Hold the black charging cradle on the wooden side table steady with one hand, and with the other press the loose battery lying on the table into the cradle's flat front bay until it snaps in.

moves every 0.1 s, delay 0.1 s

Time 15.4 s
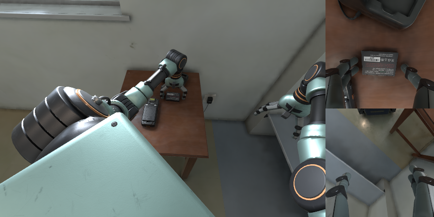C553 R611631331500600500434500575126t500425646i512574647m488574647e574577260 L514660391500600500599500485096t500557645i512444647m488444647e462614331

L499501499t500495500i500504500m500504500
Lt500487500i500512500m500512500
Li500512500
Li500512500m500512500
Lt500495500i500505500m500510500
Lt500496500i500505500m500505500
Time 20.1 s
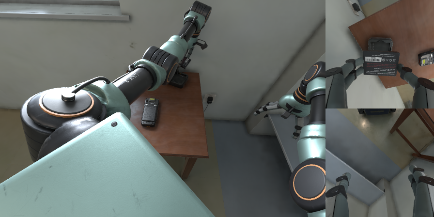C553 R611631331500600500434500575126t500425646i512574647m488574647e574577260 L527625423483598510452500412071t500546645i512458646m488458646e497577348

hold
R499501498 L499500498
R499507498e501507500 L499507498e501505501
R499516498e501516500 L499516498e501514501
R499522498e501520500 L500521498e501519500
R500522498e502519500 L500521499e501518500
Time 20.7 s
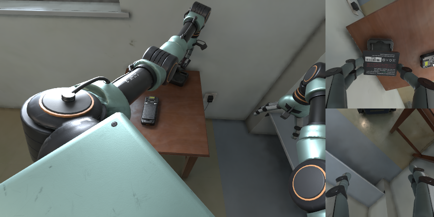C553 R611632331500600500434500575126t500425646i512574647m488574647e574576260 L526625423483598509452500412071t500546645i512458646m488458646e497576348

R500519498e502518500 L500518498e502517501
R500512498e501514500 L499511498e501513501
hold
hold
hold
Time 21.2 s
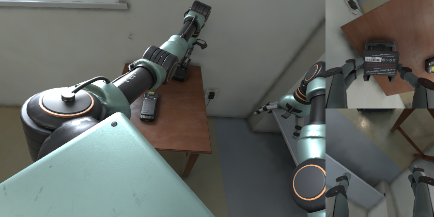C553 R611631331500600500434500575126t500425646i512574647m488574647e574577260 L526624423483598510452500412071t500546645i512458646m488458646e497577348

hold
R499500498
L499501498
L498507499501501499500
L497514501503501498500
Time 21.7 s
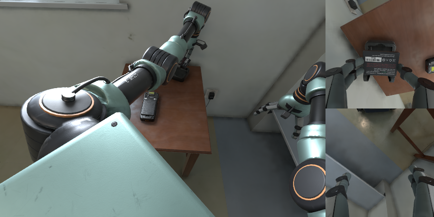C553 R611632331500600500434500575126t500425646i512574647m488574647e574577260 L526626423483598510452500413071t500546645i512458646m488458646e497577348

L496520501504501497500
L495522501504501497500
L495519501
L497512501
L498508499
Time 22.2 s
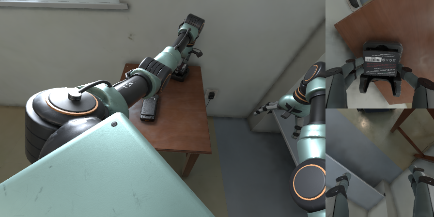C553 R611632331500600500434500575126t500425646i512574647m488574647e574577260 L524637424487598515450506413071t500546645i512458646m488458646e492586346

L499505499
L499504498
L500502498
L500500497
L499499496
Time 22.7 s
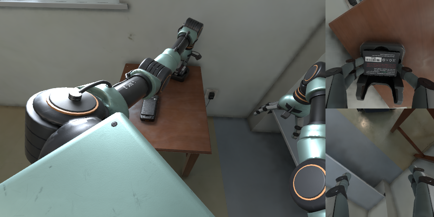C553 R611632331500600500434500575126t500425646i512574647m488574647e574577260 L524639424487598515450507413071t500546645i512458646m488458646e492587346

L499499496499500501500
L499499497498499501500
L500500498497499502500
L501499499497499502500
L502499498
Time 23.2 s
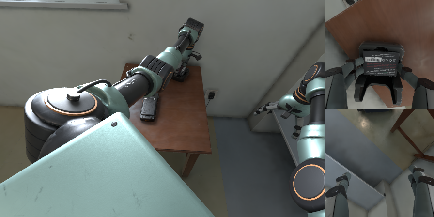C553 R611632331500600500434500575126t500425646i512574647m488574647e574577260 L524640424485598511451502413071t500546645i512458646m488458646e494584347

L502499497
hold
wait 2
Lt500482499i500515499m500515499
Lt500493500i500506500m500506500
Lt500501500i500499500m500499500
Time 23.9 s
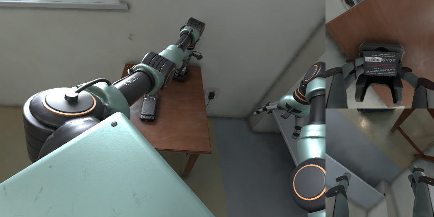C553 R611632331500600500434500575126t500425646i512574647m488574647e574577260 L525640424485598511451502413071t500546645i512458646m488458646e495581347

Lt500501500i500498500m500498500
Lt500502500i500497500m500497500
Lt500503500i500496500m500496500
Lt500510500i500488500m500489500
Lt500512500i500480500m500485500
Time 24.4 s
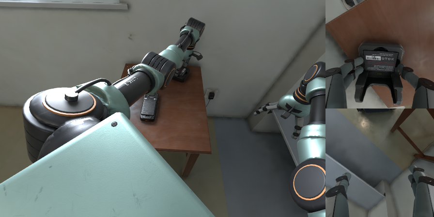C553 R611632331500600500434500575126t500425646i512574647m488574647e574577260 L525640424485598511451502413079t500550645i512455646m488454646e495582347

Li500480499m500488500
Li500492500
Li500501500m500498500
hold
Lt500501500m500499500
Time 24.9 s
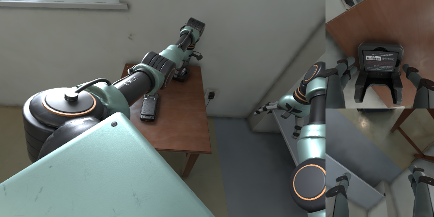C553 R611632331500600500434500575126t500425646i512574647m488574647e574577260 L525640424484598510451501413105t500561645i512438646m488440647e495581347

L499498498t500506500i500496500m500494500
L498496498501500500500
L496496499503501500500m500496500
L495497500505501500500
L491499502508502500500
L487499504510502500500
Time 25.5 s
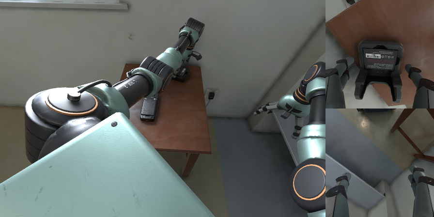C553 R611632331500600500434500575126t500425646i512574647m488574647e574577260 L524639424484598514451505413115t500567645i512435646m488434647e493586346

L484500506509502500500
L483499507506501500500
L485499507504501500500
L489499505
L494499502
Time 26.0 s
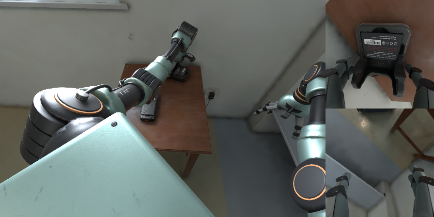C553 R611632331500600500434500575126t500425646i512574647m488574647e574577260 L516640428485595528448516416115t500567645i512435646m488434647e484595344

hold
hold
Lt500492500i500508500m500506500
Lt500487500i500513500m500512500
Lt500488500m500512500
Lt500499501i500501501m500499500
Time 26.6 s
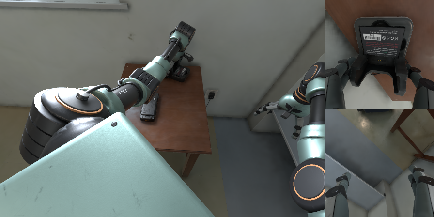C553 R611632331500600500434500575126t500425646i512574647m488574647e574577260 L514640429485595528448516416104t500561645i512441646m488440647e483595344

Lt500495502i500508501m500505501
Lt500482503i500517502m500514502
L499499499t500471500i500525500m500524501
Lt500471500i500524501m500522501
Lt500469499i500526500m500523500
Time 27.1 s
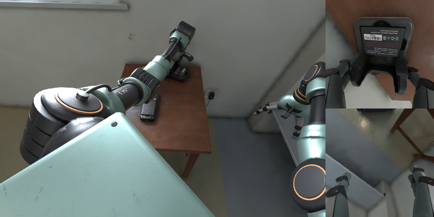C553 R611632331500600500434500575126t500425646i512574647m488574647e574577260 L514639429485595528448516416099t500559646i512443647m488443647e483595345

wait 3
R495503498501505503500t500506500i500494500m500494500 L500500493
R490509498501511506500t500512500i500488500m500488500 L501500486
R485514497501517510500t500511500i500489500m500489500 L503500476
R482516497501522513500t500509499i500490499m500490499 L506500467500501500500
R480517497500525515500t500507500i500489500m500489500 L509500459500503500500
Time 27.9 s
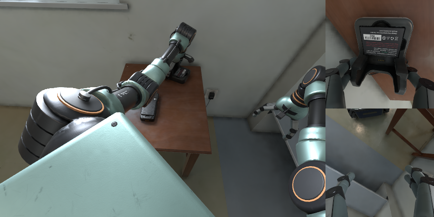C553 R607635330492600501445494584110t500436646i512563647m488563647e574578259 L515639424485595528448516416099t500559646i512443647m488443647e481599342

R480517497499525516500t500506500i500489500m500489500 L511500454500506500500
R480514497498524515500t500506500i500488500m500488500 L513500452500509500500
R480513497497524515500t500507500i500489500m500489500 L515500451500512500500
R480512497496523516500t500507500i500489500m500489500 L516500453499515500500
R482510496495523516500t500508500i500489500m500489500 L517500454499518500500
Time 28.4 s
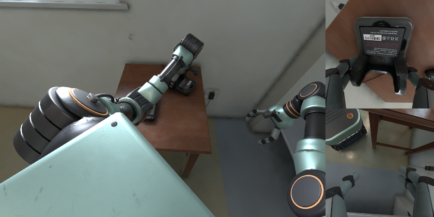C553 R596644330467594508491488599084t500446646i512547647m488547647e575584256 L521639402488594531437517424099t500559646i512443647m488443647e476613331

R482509496493523516500t500509500i500495500m500495500 L519500456499520500500
R482508497492523516500t500509500i500496500m500496500 L520500457500522499500
R483506497492521516500t500509500i500498500m500498500 L520500461500522499500
R484505497491521517500t500500499i500497500m500497500 L520500463500522500500
R485504497490521517500t500508499i500490499m500490499 L521500466500521500500
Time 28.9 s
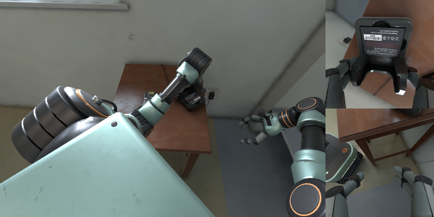C553 R585649329443581516536508593061t500459646i512537647m488537647e577589253 L532639379501595532412516455099t500559646i512443647m488443647e478623315

R485504497490521517500t500502500i500498500m500498500 L521500466500522499500
R486503496489520517500t500512499i500493499m500493499 L522499466499522499500
R487501496488519518500t500501500i500504500m500504500 L522500466499522499500
R489500497488518518500t500499500 L520500470500518499500
R489500497487517518500 L516499474500513499500
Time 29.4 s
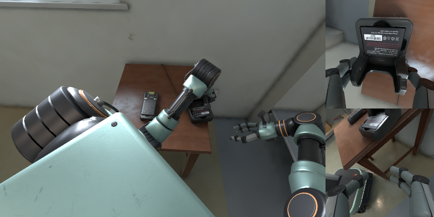C553 R577651329427564525559541569049t500466645i512532646m488532646e577594249 L543639362513595529402516493099t500559646i512444647m488444647e486627300

R490499497486516518500 L512499480500507499500
R491499497486516519500 L508500486500503499500
R492498497486516519500 L505500491
R492498497485515519500
R494497496485514520500 L501500497
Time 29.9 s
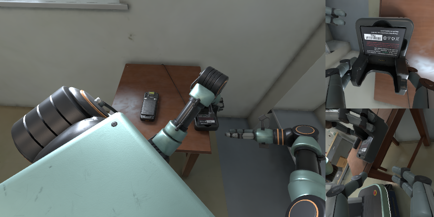C553 R573651328418547533557572540055t500463645i512535646m488535646e578597247 L548639355516595528401516503099t500559646i512444647m488444647e490627293

R495497496485514520500
R496497496484513521500
R497496497485511520500
R499496497488509517500
R499497497490507513500
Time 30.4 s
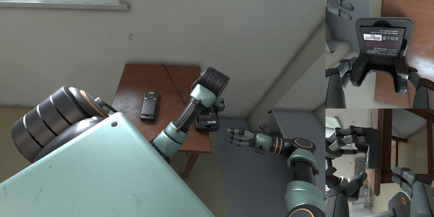C553 R571649327413524544528596502055t500463645i512535646m488535646e578602243 L548639354516595527401516502099t500559646i512444647m488444647e491627292

R499497497493504509500
R499498498496502506500
hold
R499498499
hold
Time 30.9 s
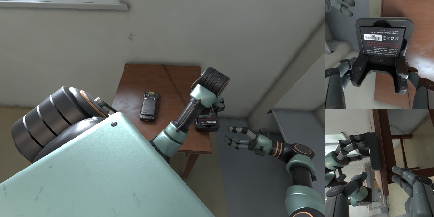C553 R571648327413517547515598491055t500463645i512535646m488535646e579602242 L548639354516595527401516502099t500559646i512444647m488444647e490627292

hold
hold
hold
R495498502t500502500i500499500m500499500
R490498506t500507499i500495499m500495499
R486498509500501500500t500503500i500498500m500498500
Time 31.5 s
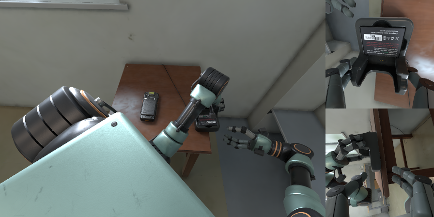C553 R569648328413517547515598492054t500464645i512535646m488535646e578603242 L548639354516595527401516502099t500559646i512444647m488444647e490627292

R484498511t500500501
R482498512i500501501m500501501
R482498512t500498500
R485498510
R489498507
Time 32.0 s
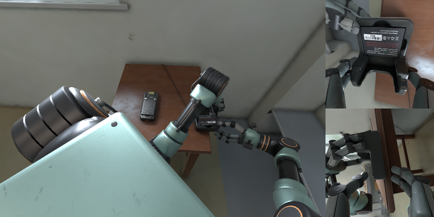C553 R561648334414517547515598492052t500465646i512534647m488534647e574602245 L548639354516595527401516502099t500559646i512444647m488444647e491627292

R493499504
R495498502
R497498501
hold
hold
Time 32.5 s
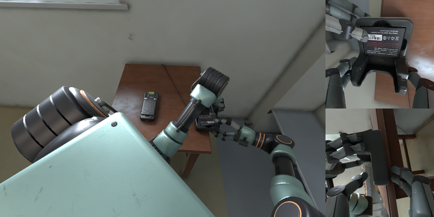C553 R558648336414517547515598492052t500465645i512534647m488534647e573601247 L548639354516595527401516502099t500559646i512444647m488444647e491627292

Rt500504500i500495500m500495500
Rt500512500i500488500m500488500
Ri500488500m500488500
Rt500512500i500488500m500488500
Rt500503499i500497499m500497499
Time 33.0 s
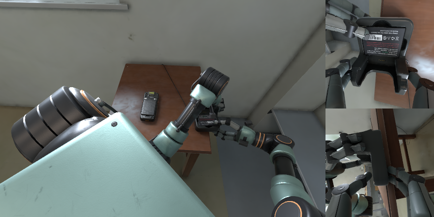C553 R558648336414517548515598492029t500476645i512522647m488522647e573600247 L548639354516595527401516502099t500559646i512444647m488444647e491627292

Rt500511496i500492497m500492497
Rt500520492i500485494m500485494
Rt500525489i500481493m500481493
Rm500481493
Rt500524490i500480493m500480493
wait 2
Rt500524489
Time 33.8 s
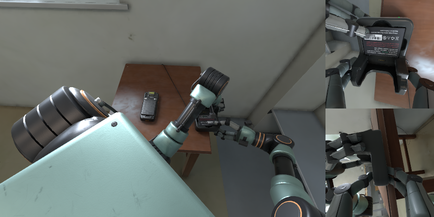C553 R558648336414517548515598492024t500479644i512519646m488519646e573600247 L548639354516595527401516502099t500559646i512444647m488444647e491627292

hold
hold
hold
hold
hold
hold
hold
hold
hold
hold
hold
hold
hold
Lt500470499m500524501
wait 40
Rm500480492
hold
hold
hold
Rt500524490
hold
hold
Rt500517493i500486495m500486495
Rt500505499i500496499m500496499
Rt500499500i500501500m500501500
Rt500498500i500502500m500502500
Rt500497500i500503500m500503500
Rt500496500i500505500m500505500
Rt500492500i500508500m500508500
Rt500494500i500507500
hold
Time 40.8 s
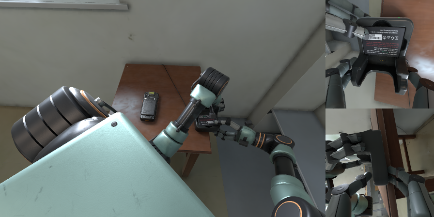C553 R558648336414518548515598492036t500472645i512526647m488526647e573600247 L548639354516595527401516502099t500559646i512444647m488444647e491627292

Rm500502500
R500499498t500495500i500505500m500506500
R504499496t500489500i500511500m500511500
R509498492
R513498488
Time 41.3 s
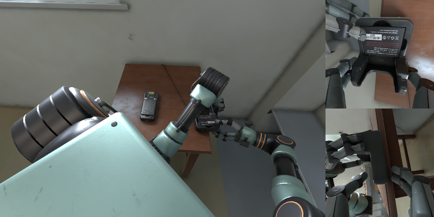C553 R560648335414518548515598492057t500462645i512536647m488536647e573600247 L548639354516595527401516502099t500559646i512444647m488444647e491627292

R516499485 L499499500
R518499485 L499497500
R517499486 L499494500
R514499488 L500491500
R510498491 L499490501
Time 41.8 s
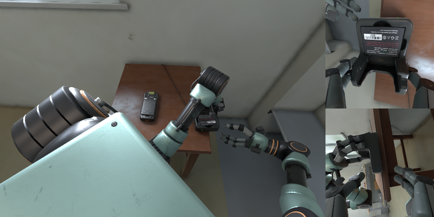C553 R568648329414518548515598491066t500458645i512540647m488540647e576604242 L548638354516595527401516502099t500560646i512444647m488444647e490627293

R504498494 L495493504
L490495508
R499499499 L484497516500499500500
L478498523500496500500
L474498530499493500500
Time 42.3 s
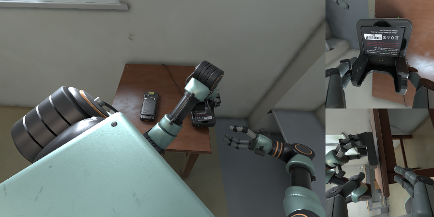C553 R571648327414517548515598491066t500458645i512540647m488540647e577604241 L543636360516595528401516501099t500560646i512444647m488444647e486627299

L471498534499490500500
L470498538500486500500
L471498538500484500500
R499498498 L472497538500483500500
L473497539500482500500
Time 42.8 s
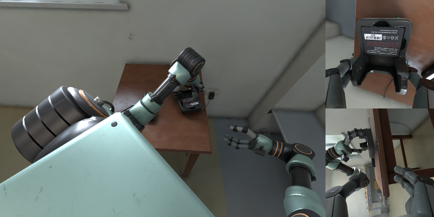C553 R571648327414518548515598491066t500458645i512540647m488540647e578603241 L528637379509595530404516478099t500560646i512444647m488444647e468622320

L474497539501480500500
L475498539501479500500
L478497537500479500500
L480497537500479500500
L482497538500479500500
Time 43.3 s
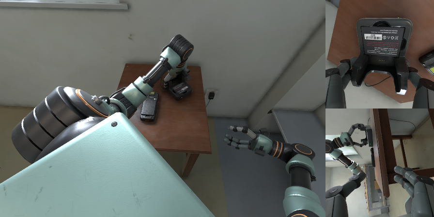C553 R571648327414518548515598491066t500458645i512540647m488540647e577604241 L515637400497595531419516444099t500560646i512444647m488444647e461613332

L485498538501480500500
L489497540501479500500
L494498539501481500500
L502500534501486500500
L509502525500492500500
